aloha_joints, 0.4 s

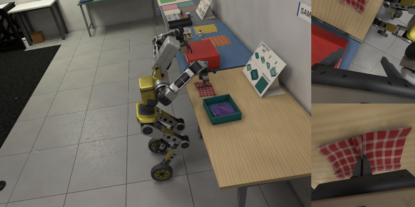R joints 127 -7 -124 83 -44 64 65, 409 69 827, 0 0 -100, 3 -100 0, 3. L joints 169 66 -125 113 -46 115 -29, 269 307 1041, 0 0 -100, -97 -23 0, 110. Torso joints 228. Base. Camera 10 -1656 2006, -2 80 -59, 98 -9 -15
[2.956, 1.145, -2.174, 1.972, -0.810, 2.007, -0.507, 1.00, 2.213, -0.120, -2.173, 1.451, -0.760, 1.115, 1.138, 0.03, 0.228, 0.000, 0.000, 0.000]

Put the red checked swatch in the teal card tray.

[2.955, 1.145, -2.174, 1.972, -0.811, 2.007, -0.508, 1.00, 2.245, -0.116, -2.138, 1.420, -0.734, 1.177, 1.125, 0.00, 0.228, 0.000, 0.000, 0.000]
